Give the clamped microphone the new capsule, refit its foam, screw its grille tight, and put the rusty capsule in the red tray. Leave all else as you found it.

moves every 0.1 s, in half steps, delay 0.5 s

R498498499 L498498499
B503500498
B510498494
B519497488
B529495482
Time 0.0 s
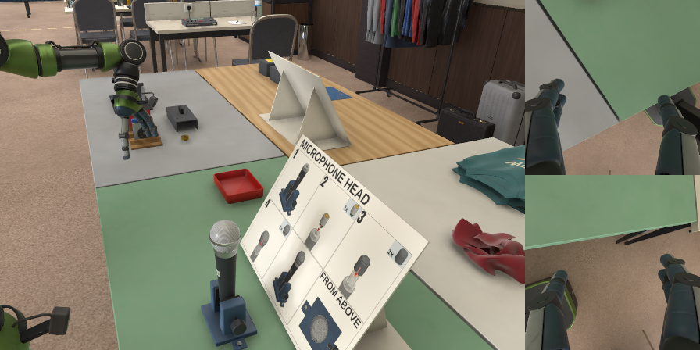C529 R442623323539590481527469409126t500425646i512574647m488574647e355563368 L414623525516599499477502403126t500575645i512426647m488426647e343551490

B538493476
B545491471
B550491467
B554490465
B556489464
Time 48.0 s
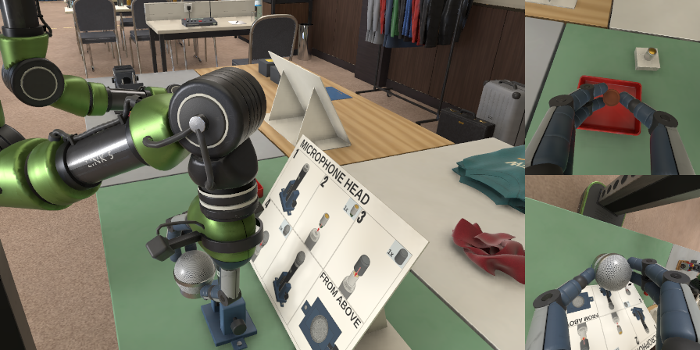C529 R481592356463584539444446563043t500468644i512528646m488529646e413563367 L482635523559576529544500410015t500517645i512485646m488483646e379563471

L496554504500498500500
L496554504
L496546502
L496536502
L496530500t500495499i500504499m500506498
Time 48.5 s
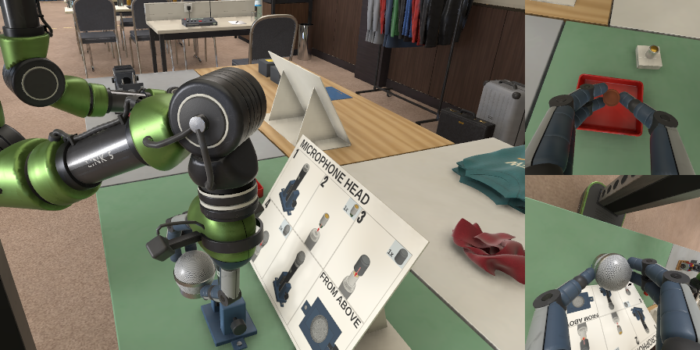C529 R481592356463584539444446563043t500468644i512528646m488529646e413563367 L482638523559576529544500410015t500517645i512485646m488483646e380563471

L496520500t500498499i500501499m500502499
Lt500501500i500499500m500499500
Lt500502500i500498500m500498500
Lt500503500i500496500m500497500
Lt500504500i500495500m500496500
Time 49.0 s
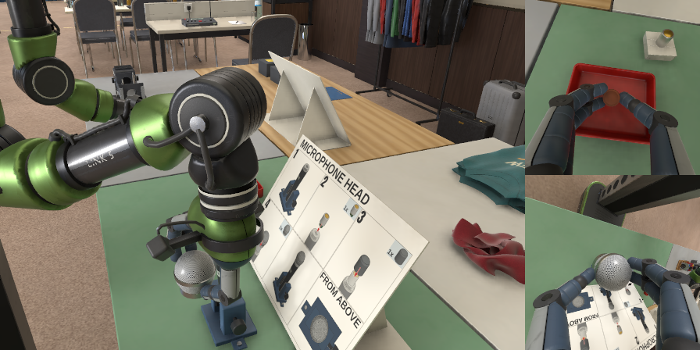C529 R481592356463584539444446563043t500468644i512528646m488529646e413563367 L482648524558576529545500411015t500517645i512485646m488483646e383563474

Lt500511500i500488500m500489500
Lm500491500
hold
hold
hold
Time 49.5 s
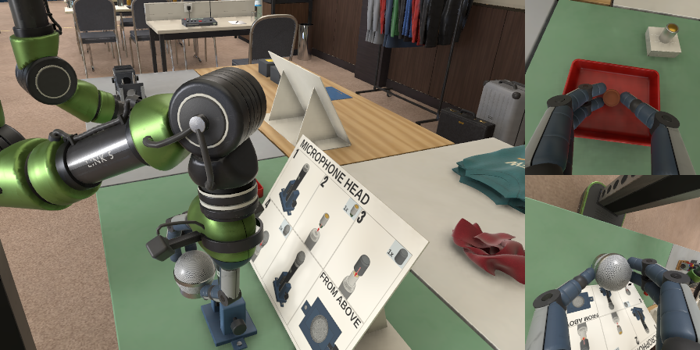C529 R481592356463584539444446563043t500468644i512528646m488529646e413563367 L482650524558576529545500411021t500520645i512482646m488481646e384563475

hold
L496484498
L494468498
L492446493
L497436492498498502500t500501500i500499500m500498500
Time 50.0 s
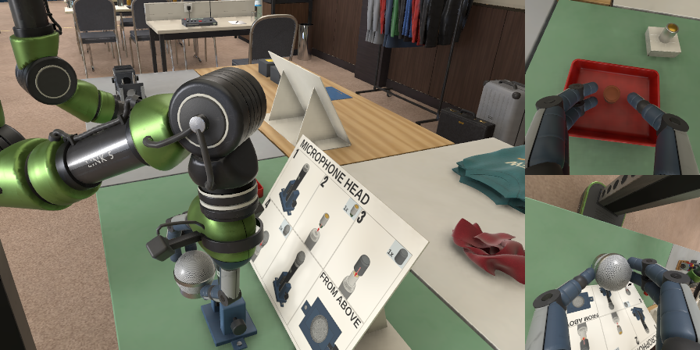C529 R481592356463584539444446563043t500468644i512528646m488529646e413563367 L482650524558576529545500411041t500530645i512471646m488472647e384563475

L527444486491490509500
L564460483485480517500t500502500i500498500m500497500
L596476480480472524500t500502500i500498500
L612484475478468528500t500503500i500497500m500498500
L618488473476466528500
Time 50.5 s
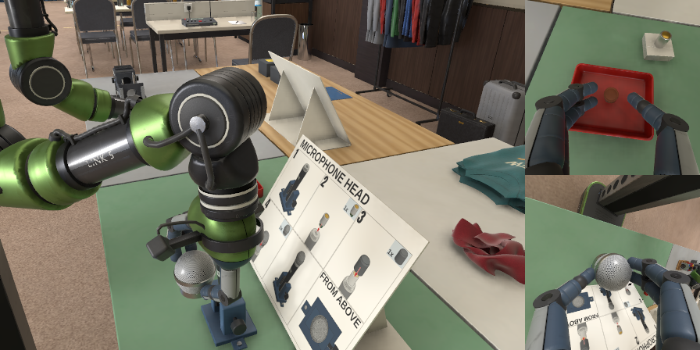C529 R481592356463584539444446563043t500468644i512528646m488529646e413563367 L481644523558576529545500411042t500530645i512471646m488471647e382563473

L620490473476466528500t500503500i500497500m500498500
L612490475476468526500t500502500
L602490478478472524500m500498500
L580490482482478521500
L557492486487484515500
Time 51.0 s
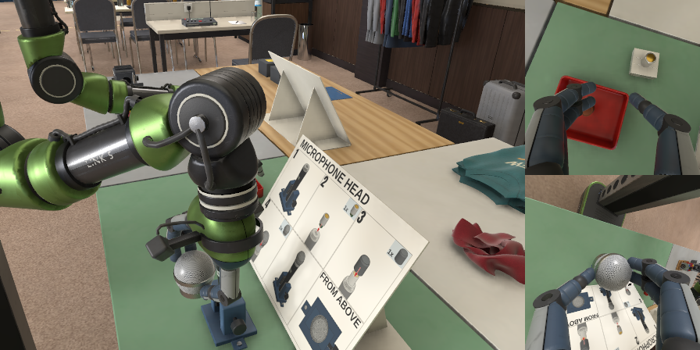C529 R481592356463584539444446563043t500468644i512528646m488529646e413563367 L496638519541587528559498419047t500533645i512469646m488468647e388563477

L529494492
hold
L500498498
L498498500500500500500
hold
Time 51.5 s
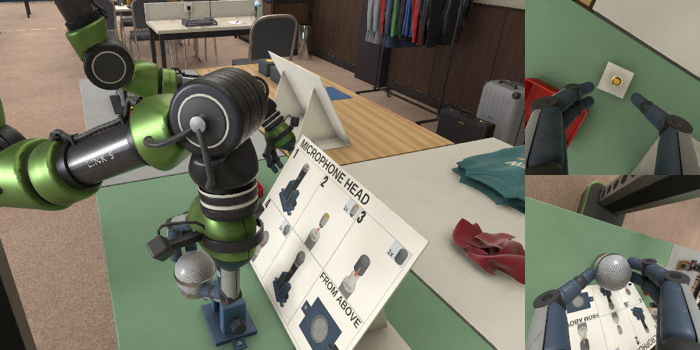C529 R481592356463584539444446563043t500468644i512528646m488529646e413563367 L518636514519596520575500434051t500535645i512467646m488467646e415558486

hold
hold
hold
Rt500528492i500478492
hold
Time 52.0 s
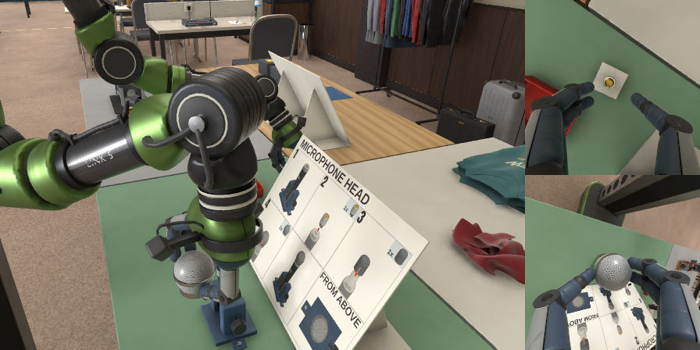C529 R481592355463584539444446563043t500468644i512528646m488529646e413563367 L521636513516597519577500436051t500535645i512466646m488466646e420556487

hold
L500504502494484502500t500499500i500501500m500501500
L502508506490466503500t500499500i500500501m500500501
L503512508484450505500t500496500i500503500m500503500
L503514510484442505500t500497500i500503500m500503500
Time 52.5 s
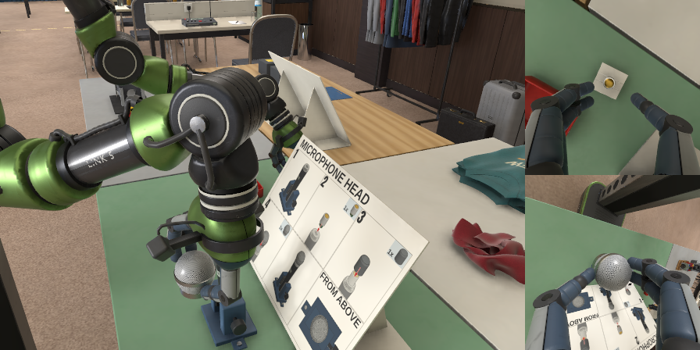C529 R481592356463584539444446563043t500468645i512528646m488529646e413563367 L521636513516597519577500436051t500535645i512466646m488466646e420555487

L503514512482440505500
L503514512482438505500t500498500i500503500m500503500
L503514512482438505500t500497500
L503516512482440505500i500503500m500503500
L501526510486450505500t500497500
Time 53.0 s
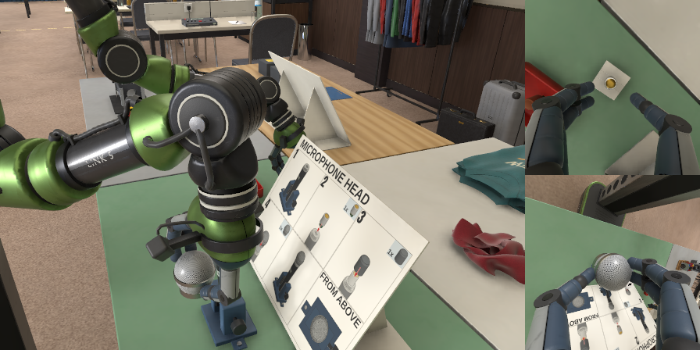C529 R481592356463584539444446563043t500468645i512528645m488529646e413563367 L521638514510598515588498452048t500533645i512468647m488467647e422555488

L501536508488460503500t500499500i500501500m500501500
L500542504494476502500
L500538502t500496500i500504500m500504500
L498524500t500488500i500512500m500512500
L496512500500500500500t500488500i500512500m500512500
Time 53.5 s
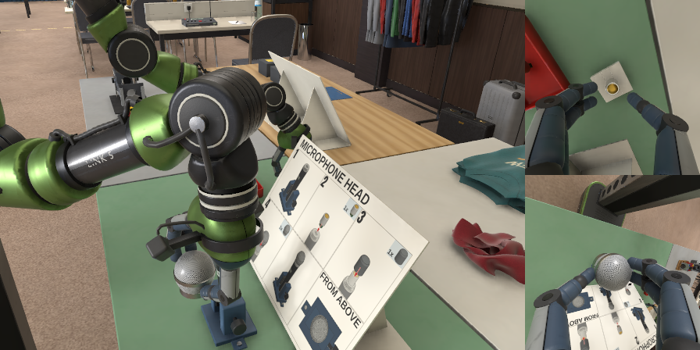C529 R481592356463584539444446563043t500468645i512528645m488529646e413563367 L522642516502600504600499496041t500529645i512471647m488471647e427552490

L496502500t500488500i500512500m500512500
Lt500497499i500503499m500503499
Lt500495498i500504499m500504499
Lt500493497i500505498m500506498
hold
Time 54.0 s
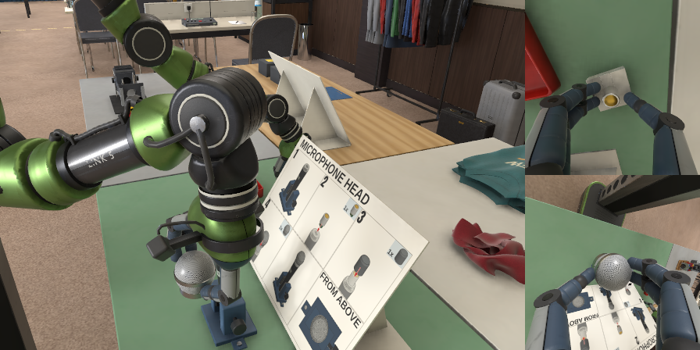C529 R481592356463584539444446563043t500468645i512528645m488529646e413563367 L522649517500600500600500510027t500522646i512478647m488478647e435547492

Lm500506498
Li500505498
hold
hold
hold
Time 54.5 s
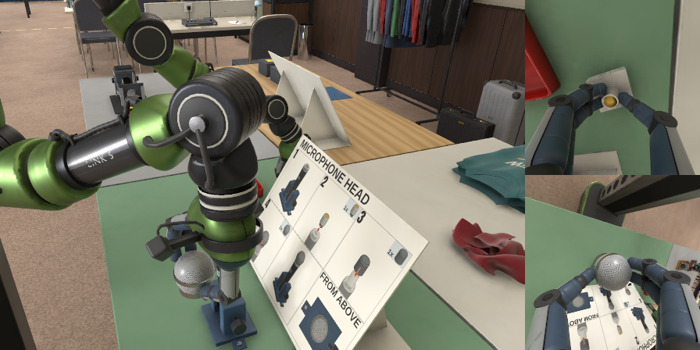C529 R481592356463584539444446563043t500468645i512528645m488529646e413563367 L522650517500600500600500510015t500516645i512484646m488484647e436546493

hold
L496496498
hold
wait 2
L498488498
L498478500
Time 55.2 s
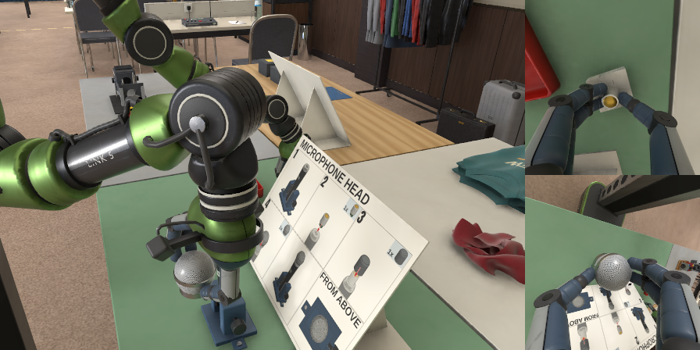C529 R481592356463584539444446563043t500468645i512528645m488529646e413563367 L522650517500600500600500510014t500516645i512484646m488484647e436546493

L498466500
L498460500
L496460500
L498464500
L498476500
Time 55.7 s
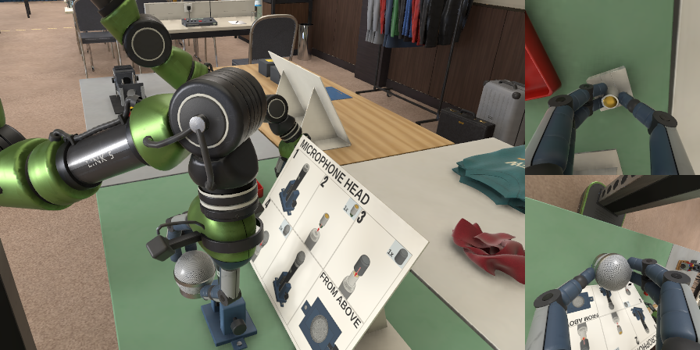C529 R481592356463584539444446563043t500468645i512528645m488529646e413563367 L522649517500600500600500510014t500516645i512484646m488484647e435547492

hold
hold
hold
hold
hold
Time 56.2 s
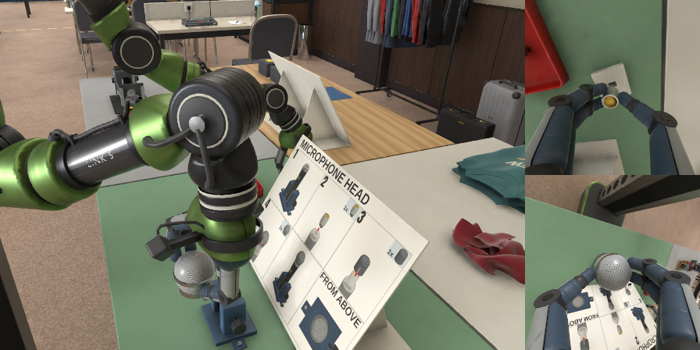C529 R481592356463584539444446563043t500468645i512528645m488529646e413563367 L522641517500600500600500510014t500516645i512484646m488484647e429551490

hold
L487488487500506500500
L474478472500512500500
L456462450500524500500
L441448433500532500500
L430438418500538502500
L423434412500542502500
L423432410500544502500
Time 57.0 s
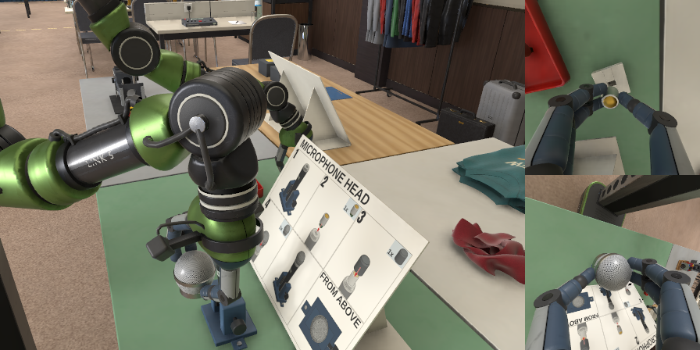C529 R481592356463584539444446563043t500468645i512528645m488529646e413563367 L522640517500600500600500509014t500516645i512484646m488484647e428551490

L421432409500544502500
L423432410498544502500
L421432409498544502500
L423432408498544502500
L421432407500544504500
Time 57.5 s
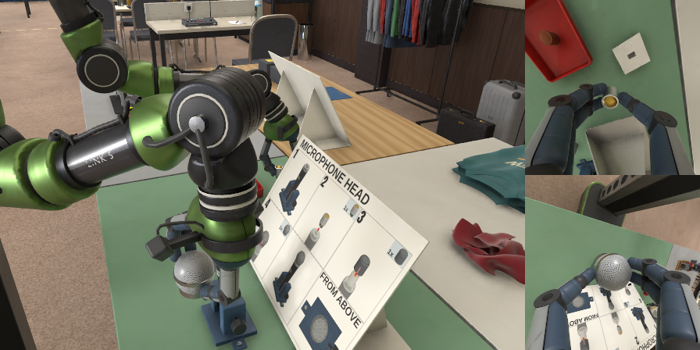C529 R481592355463584539444446563043t500468645i512528645m488529646e413563367 L510630503500600500599500487014t500516645i512484646m488484647e411559482

L423432408500544504500
L425432406498546504500
L434438398498546502500
L447446389498548502500
L467460379500548502500
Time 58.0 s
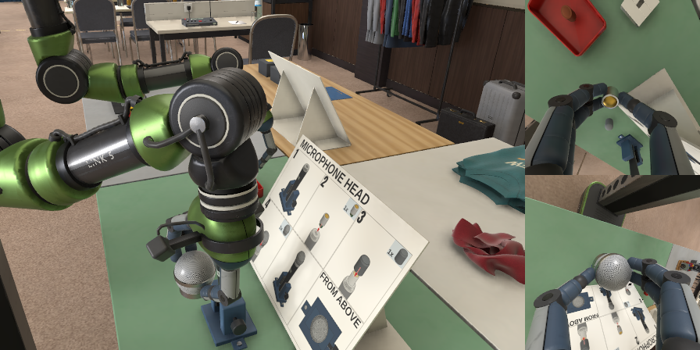C529 R481592355463584539444446563043t500468645i512528645m488529646e413563367 L494615484500600501590501456014t500516645i512484646m488484647e393563477

L486474371498548504500
L505486366498546504500
L517494365498546504500
L523498363498544502500
L525498364498544502500
